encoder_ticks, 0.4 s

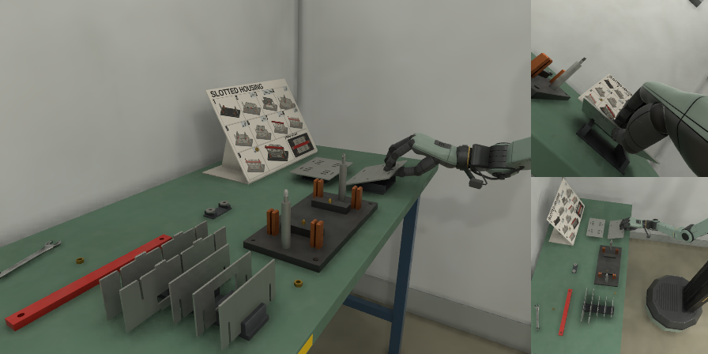R joints 45 16 47 107 -55 -128, 638 -261 57, 77 3 -64, 62 16 76, 0, tips 20 48 146, 25 65 149, 6 64 149, -16 61 145. Torso joints 787. Base. Camera 345 747 390, 55 -77 -33, -82 -58 -2
2560,2230,2578,3267,1419,593,0,20,48,146,25,65,149,6,64,149,-16,61,145,787,0,0,2048

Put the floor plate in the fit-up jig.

2519,2205,2773,3148,1502,799,0,24,79,131,26,39,137,6,51,143,-15,57,144,788,0,0,2048
